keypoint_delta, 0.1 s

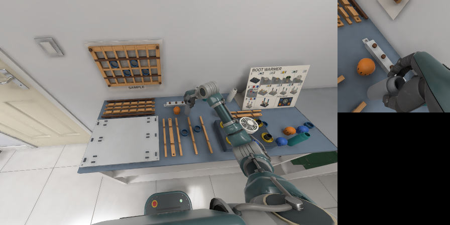R 131 545 501, 0 100 0, -42 0 91, 32, tips 15 22 124, 24 68 125, 6 69 125, -10 40 61, -21 39 56. Base. Camera 667, 0 78 62, 100 0 0

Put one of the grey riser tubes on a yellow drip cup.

R530477484492499512506499486t502525492i498488496m500488495r500500498l500500498 B500500500
